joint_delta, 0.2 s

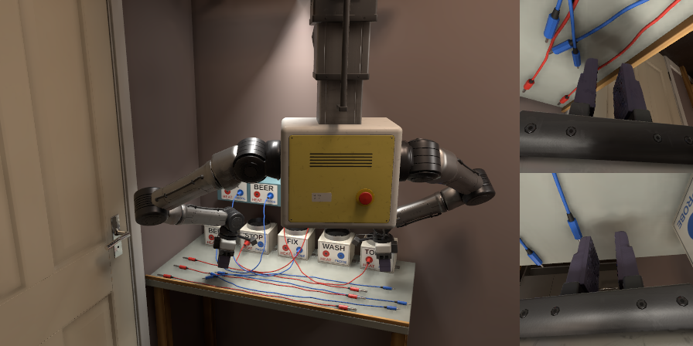R joints 60 47 -109 117 -129 74 4, 335 -226 70, -3 -13 -99, 98 -20 0, 21. L joints 21 64 -60 118 45 -84 154, 317 366 82, -5 20 -98, -98 -19 1, 21. Torso joints 538. Base. Camera -1231 137 838, 96 6 -26, 6 -100 -1

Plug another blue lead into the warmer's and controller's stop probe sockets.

R494506506500500497521500 L483504504489494515531500 B500500500
